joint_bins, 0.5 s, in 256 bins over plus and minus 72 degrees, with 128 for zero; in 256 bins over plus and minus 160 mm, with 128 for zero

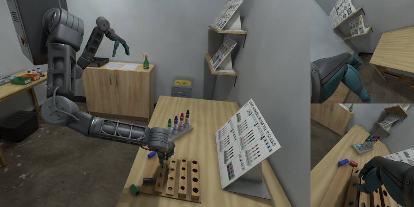R joints -29 25 42 83 75 -66 -78, 255 -590 73, 1 -1 -100, 91 42 0, 18, tips 15 30 124, 24 63 125, 7 64 125, -10 40 66. L joints 20 -7 -27 128 -15 -115 18, 454 70 421, 0 0 -100, -100 0 0, 96, tips 15 12 123, 21 -106 124, 4 -106 125, -13 -107 122. Torso joints 569. Camera -189 -1026 669, 59 67 -44, 76 -65 2

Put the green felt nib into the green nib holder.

129 128 127 126 128 129 127 47 128 128 128 128 128 128 128 128 128 128 128 128 128 128 128 128 128 128 128 255 128 128 128 128 128 128 128 128 128 128 128 128 128
